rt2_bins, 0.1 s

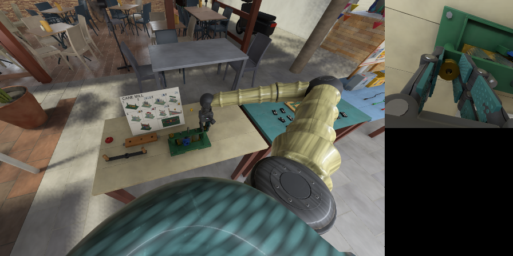R 554 -427 137, 0 0 -100, 30 96 0, 25. Base. Head -33 51. Camera 114 -43 843, 53 -34 -78, -54 -84 0

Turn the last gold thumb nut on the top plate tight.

0 128 128 128 128 128 89 255 128 128 128 128 128
